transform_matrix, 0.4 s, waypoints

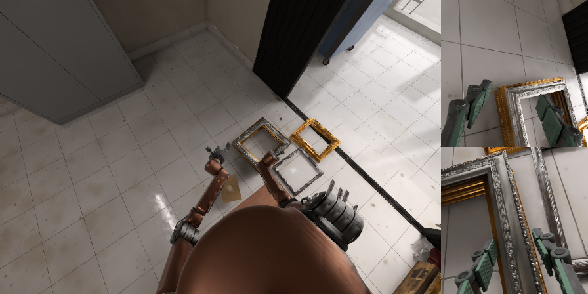R 424 -621 109, 5 -59 -81, -100 -9 0, 55. L 675 -267 288, 45 -62 -64, -36 -78 50, 70. Camera 371 -22 1274, 30 -21 -93, -57 -82 1
right matrix: 0.069 -0.996 0.051 0.424 -0.805 -0.086 -0.588 -0.621 0.590 0.000 -0.808 0.109; gripper: 0.055
left matrix: 0.818 -0.363 0.447 0.675 -0.009 -0.785 -0.620 -0.267 0.576 0.503 -0.645 0.288; gripper: 0.070

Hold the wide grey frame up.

right matrix: 0.070 -0.996 0.051 0.424 -0.804 -0.086 -0.588 -0.620 0.590 0.000 -0.807 0.109; gripper: 0.015
